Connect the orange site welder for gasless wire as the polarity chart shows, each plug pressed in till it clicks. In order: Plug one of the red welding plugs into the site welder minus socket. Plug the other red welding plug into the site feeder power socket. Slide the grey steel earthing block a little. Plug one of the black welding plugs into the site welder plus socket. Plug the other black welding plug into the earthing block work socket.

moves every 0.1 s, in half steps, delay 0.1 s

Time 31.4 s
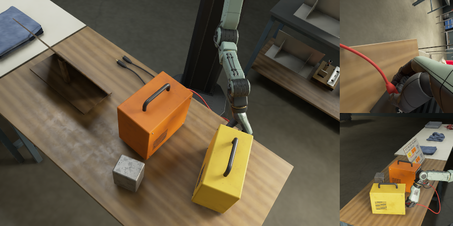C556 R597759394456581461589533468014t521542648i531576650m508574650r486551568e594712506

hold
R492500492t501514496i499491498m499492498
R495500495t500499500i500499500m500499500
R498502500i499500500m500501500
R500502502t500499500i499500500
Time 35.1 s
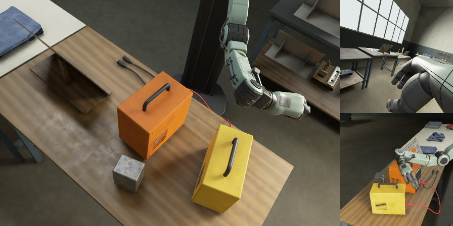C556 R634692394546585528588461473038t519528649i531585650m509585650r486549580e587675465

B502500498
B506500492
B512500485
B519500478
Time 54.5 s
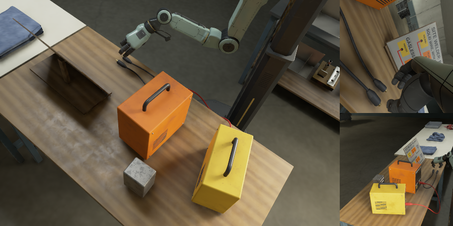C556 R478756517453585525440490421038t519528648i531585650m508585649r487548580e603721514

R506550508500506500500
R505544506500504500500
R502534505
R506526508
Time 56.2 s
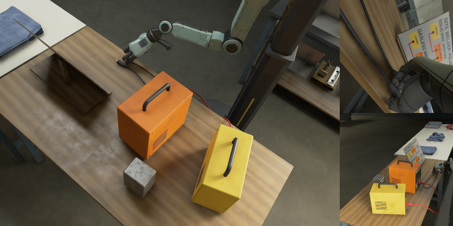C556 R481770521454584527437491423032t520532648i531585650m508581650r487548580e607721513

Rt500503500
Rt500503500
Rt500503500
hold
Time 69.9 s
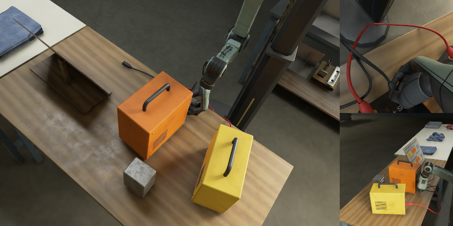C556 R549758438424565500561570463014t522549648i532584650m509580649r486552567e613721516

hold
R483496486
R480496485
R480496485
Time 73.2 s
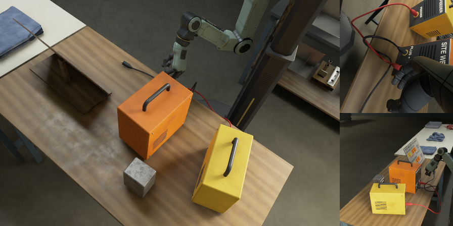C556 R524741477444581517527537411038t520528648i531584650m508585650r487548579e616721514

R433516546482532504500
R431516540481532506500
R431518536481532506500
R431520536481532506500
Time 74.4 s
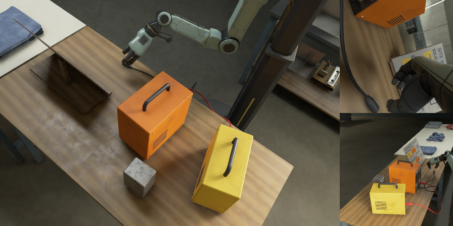C556 R479752503448584516458492410038t520528648i531584650m508585650r487548579e601721513

hold
R498500501499502503500
R502500499
R502500499500500500500
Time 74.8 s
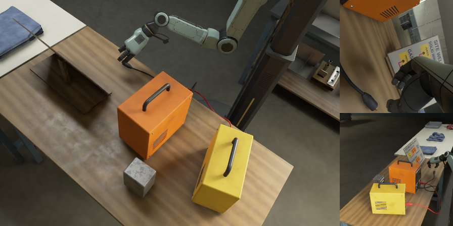C556 R476753505448584516453488413038t520528648i531584650m508585650r487548579e600721514

R503510501502502499500
R505524506502504499500
R509538511502506499500
R513548514502508499500
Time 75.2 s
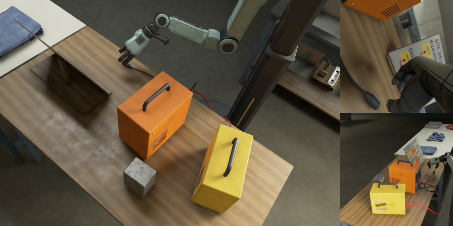C556 R476757506449584518451489414038t520528648i531584650m508585650r487548579e602721513

R511550510502506499500
R508546507502504499500
R504538505
R502530504
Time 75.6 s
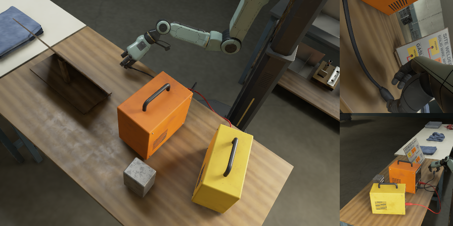C556 R478766508450584521448490415038t520528648i531584650m508585650r487548579e604721513

R501520502
hold
hold
Rt500499500
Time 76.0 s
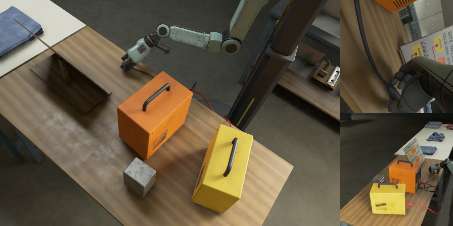C556 R479771509450584521447490416038t520528648i531584650m508585650r487548579e605721513

R500500500t500503500i500497500m500497500
R501502502t500504500i500496500m500496500
Ri500495500m500495500
Rt500504500i500495500m500495500
Rt500503500i500495500m500496500
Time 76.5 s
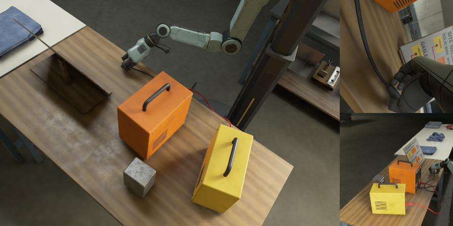C556 R479771509450584521447490416030t520531648i531581650m508580650r487548579e605721513

R501502502t500503500i500494500m500495500
Rt500503500i500494500m500495500
Rt500503500i500494499m500495500
Rt500503500i500493499m500495500
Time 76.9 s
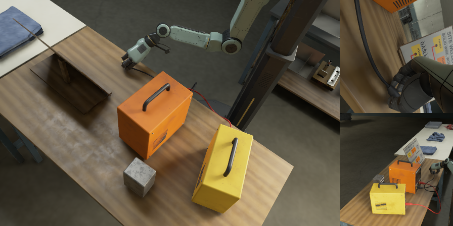C556 R479770509450584521447490416022t520535648i530577651m508574650r487548579e605721513

Rt500504500i500493499m500495500
Rt500504499i500497499m500498499
Rt501516495i499493497m500494496r500500498
Rt502526490i498488495m499490494r500500496
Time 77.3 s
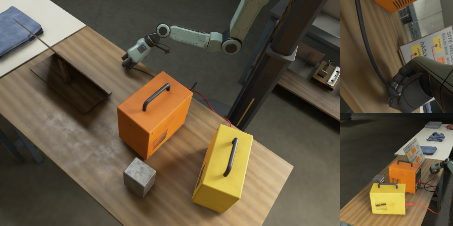C556 R479770509450584521447490416017t520537648i531574650m508571649r487548579e605721513

Rt503529489i498486495m499488494
Ri498484495m499487495r500500496
Rr500500497
Rm499487494r500500497
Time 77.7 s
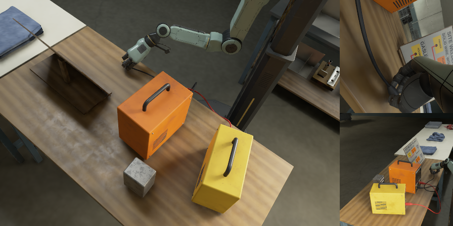C556 R479770509450584521447490416014t520539648i531574650m508571649r487548575e605721513

R502502499t502526490r500501497
R504488498
R506466495r500501497
R514440487504496498500t502521493i498488495m500490495r500501497
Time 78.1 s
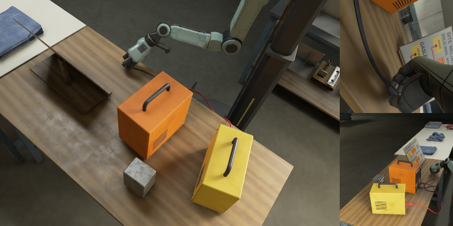C556 R480767509450584521447490416014t520539648i531573650m507571649r487549571e606721513

R524424480507490497500t502518494i498489496m500492496r500501497
R540422471511482495500t502519494i498488496m500491496r500501498
R554428460516474493500t503523492i497487496m500489495r500502499
R564432451518472492500t503526491i497486495m500488494
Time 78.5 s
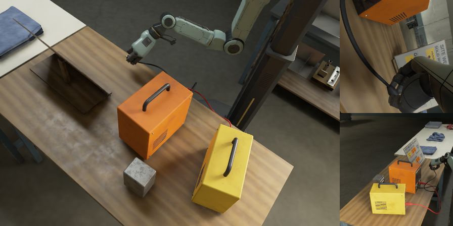C556 R486752504450584522456497410015t519538648i531573650m508571649r487550568e607721513

R567432450516472493500t504527490i497485495m499487494
R572436450515472493500
R575440448512474492500
R579448451513478490500
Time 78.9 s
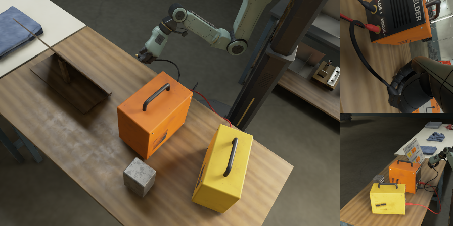C556 R504736491449583521478512403014t519538648i530573650m507570649r487552568e612721512

R582458454518482487500
R577480463524488485500
R570502470528490485500
R564514471533486490500
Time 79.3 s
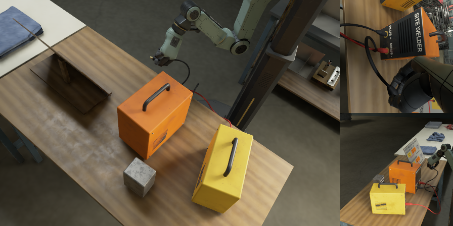C556 R521731484454583531491530405014t519538648i530573650m507570649r487552568e613721513

R559516466530482493500
R558510458525476497500
R556504450520474500500
R556500444514474502500
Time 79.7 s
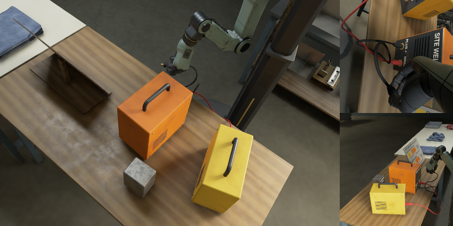C556 R534733475449576540506550413014t519538648i530573650m507570649r487552568e615721516

R556496439511474504500
R558494434507472506500
R560492433502472505500
R562490432502472505500
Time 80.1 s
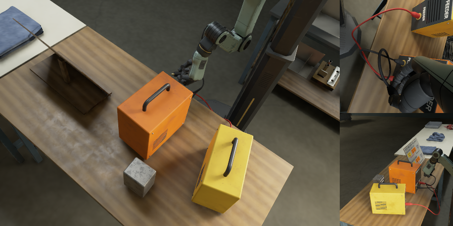C556 R546732460438571533521556420014t520538648i530573650m507570649r487552568e615721518

R564490429501472506500
R565488426498472505500
R566488424495474504500
R565486420493476503500
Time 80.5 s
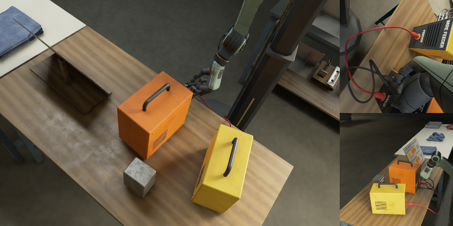C556 R560729444428567520533558426014t520539648i530573650m507570649r487552568e612721517

R558482414493478503500
R549478410492480501500
R521466411489482501500
R488454415487484501500
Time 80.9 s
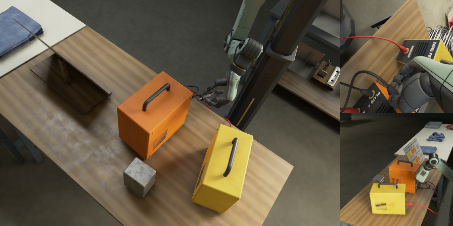C556 R570725426425565506542556428014t520539648i530573650m507570649r487552568e610721509

R455460421492490501500
R433474425501496502500
R425492422507498501500
R426508419513500500500
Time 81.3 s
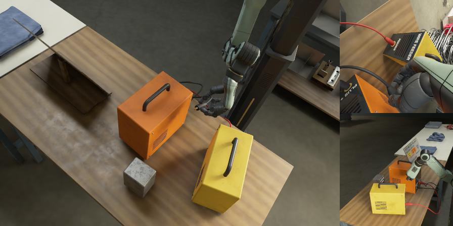C556 R557718407423564501546556431014t520539648i530573650m507570649r487552568e603718486

R433524425518500501500
R439536433518496501500
R452536447516494501500
R469532466512494501500
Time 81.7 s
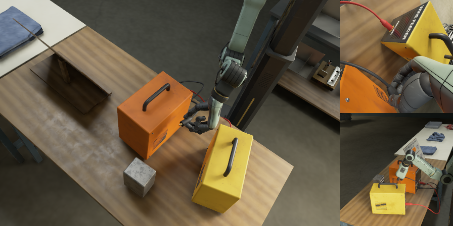C556 R544724392423563509546565440014t520539648i530573650m507570649r487552568e596711471

R483520481
R495508494500498500500
hold
hold
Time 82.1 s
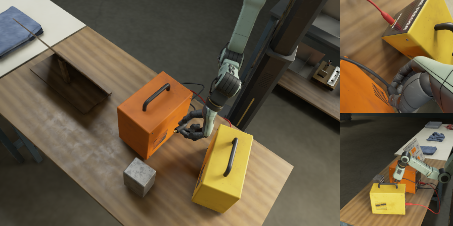C556 R542727390422562509547567442014t520539648i530573650m507570649r487552568e595710469

R491518491504494500500
R480536480510492502500
R475548474512490503500
R472552469512488503500t503526491i498484494m500488495
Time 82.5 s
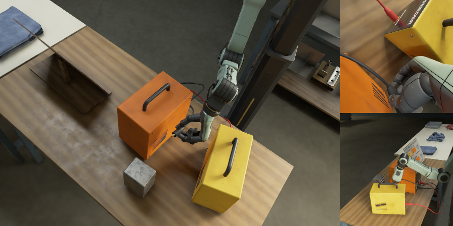C556 R538734386421560509549571450014t520539648i530573650m507570649r487552568e594709467

R472552469511486504500
R473552470511486504500
R473550470508488503500
R473548469506488504500
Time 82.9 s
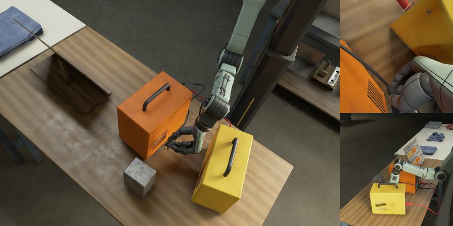C556 R532746379418557507551577461014t520539648i531573650m508571650r487552568e591706461

R474546468506488504500
R475546470503488503500
R475542470503488503500
R474538468502490504500
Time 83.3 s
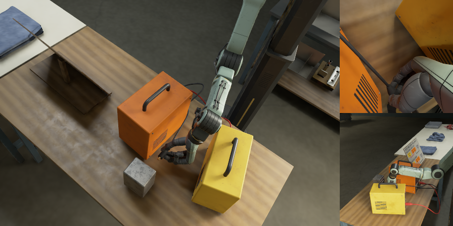C556 R526756373416554503551580469014t520539648i531573650m508570650r487552568e588701456

R475532470
R479524472498496501500
R486512478
hold
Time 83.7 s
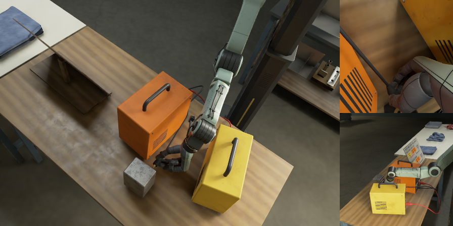C556 R522762368415553501551581471014t521538648i531573650m508570650r487552568e586697451

hold
hold
hold
Rt500526490
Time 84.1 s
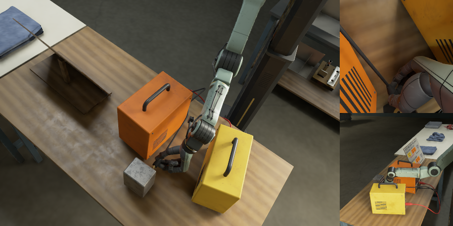C556 R522762368416554500551581471014t521538648i531573650m508570650r487552568e586697451

hold
hold
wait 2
E504501
E521503
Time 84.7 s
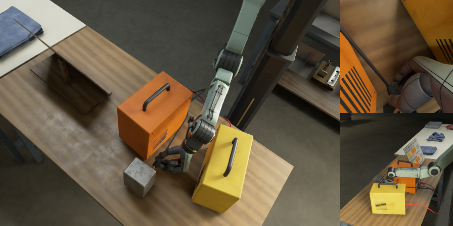C556 R522762368416554500551581471014t521539648i531573650m508570650r487552568e586697451

E549507
E581511
E610516
E633519
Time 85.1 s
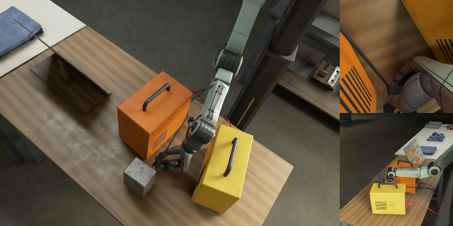C556 R522762368416554500551581471014t521539648i531573650m508570650r487552568e586697451

E647521
E651521
E645520
E629518
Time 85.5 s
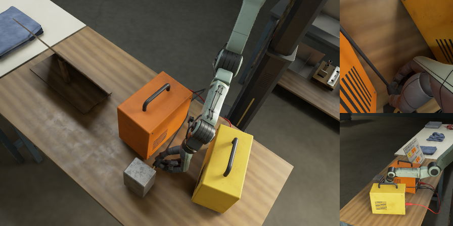C556 R522762368416554500551581471014t521539648i531573650m508570650r487552568e586697451

E605515
E573511
hold
hold
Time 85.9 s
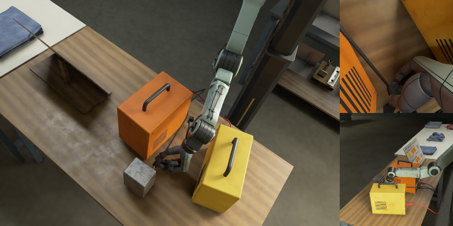C556 R522762368416554500551581471014t521539648i531573650m508570650r487552568e586697451

hold
hold
hold
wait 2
R503476500494498499500
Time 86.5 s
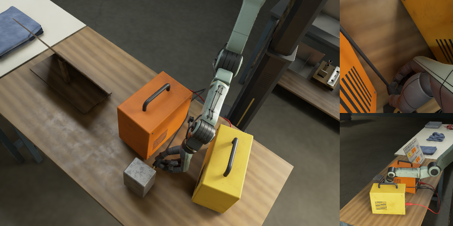C556 R522762368416554500551581471014t521539648i531573650m508570650r487552568e586697451

R508452507489494499500
R514440515486492495500
R519436521486494495500
R521430524485492497500
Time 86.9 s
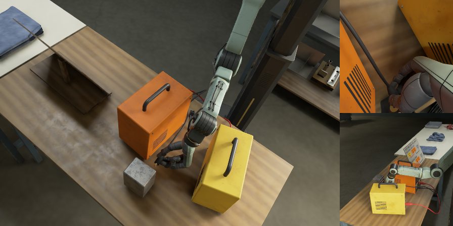C556 R524753369417555493554578467014t519539648i531573650m508571650r487552568e587702457

R525428526484488495500
R528424527481486492500
R532422528477484490500
R537420532474482489500
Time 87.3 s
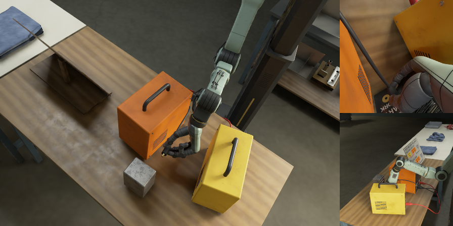C556 R530738373421557478561570463014t519539648i531573650m508571650r487552568e590708467

R542426531477480490500
R541434527479478489500
R543446520479478489500
R543454517481478489500t503525491i497483493m499487493
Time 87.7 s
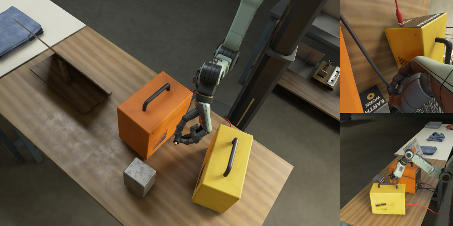C556 R540720379432557453573556461014t519539648i531573650m508571650r487552568e591713478

R547460515484476489500
R547462512484476489500
R546466510483476488500
R544468512484476489500
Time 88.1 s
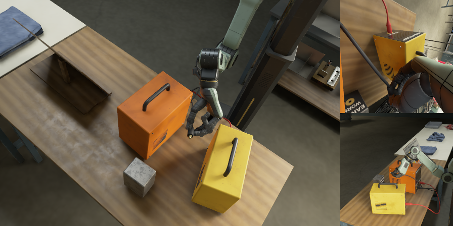C556 R549712380445555437582546468014t519539648i530573650m507570650r487552568e591715481

R537472509488480491500
R529480508491486492500
R518488504494492495500
R508496501499496498500
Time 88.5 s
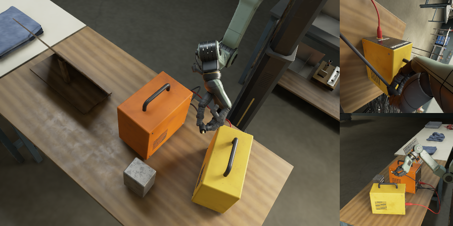C556 R557706382458551425589538476014t519539648i530573650m507570649r487552568e591715484

hold
hold
hold
R500496497t504526491
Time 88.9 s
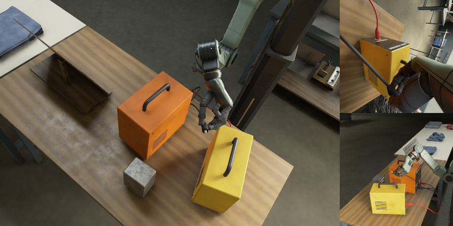C556 R558706382460551424590537477014t519539648i530573650m507570649r487552568e591716484

R502492496
R502492493
R504492492
R504490492
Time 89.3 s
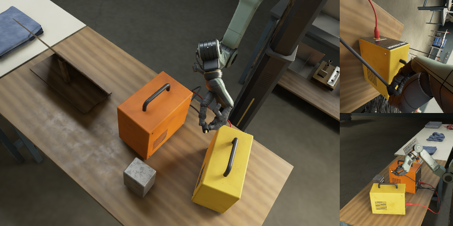C556 R558704381460551424590537477014t520538648i530573650m507570649r487552568e591715483

R502490493
R502490493
R504490492
R504492492
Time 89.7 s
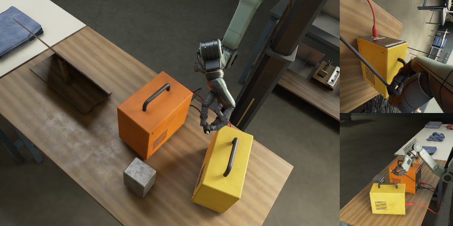C556 R559702379460551424590537477014t520538648i530573650m507570649r487552568e590714480

R502492493
R502492493
R504490492
R504490492
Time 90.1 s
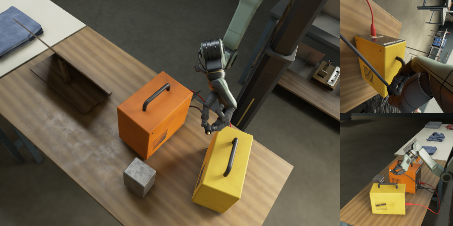C556 R560700377460551424590537477014t519538648i530573650m507570649r487552568e589713479

R501490492
R502492493
R502492493
R502490493
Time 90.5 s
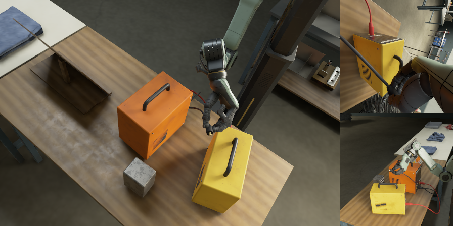C556 R560699375460551424590537477014t519538648i530573650m507570649r487552568e589712477

R502490493
R502492493
R502492493
R504492492
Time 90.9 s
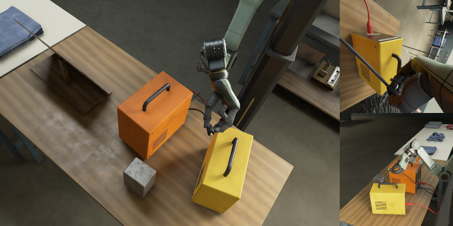C556 R561697374460551424590537477014t520538648i530573650m507570649r487552568e588712475

R504490492
R502490493
R502490493
R504492492
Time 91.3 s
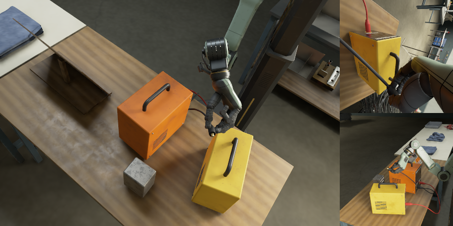C556 R561695372460551424590537477014t520538648i530573650m507570649r487552568e588711473

R504492492
R502490493
R502490493
R504492492
